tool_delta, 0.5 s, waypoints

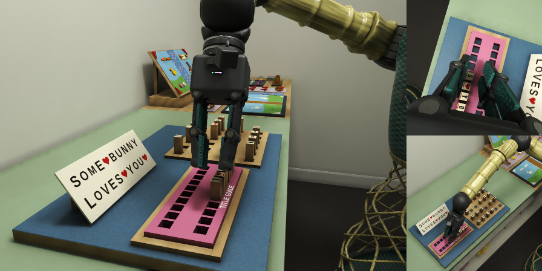R 16 164 423, -10 90 -42, -96 2 27, 26. Camera 1036, 0 30 95, 100 -1 0

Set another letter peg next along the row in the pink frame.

R426568422499500500500
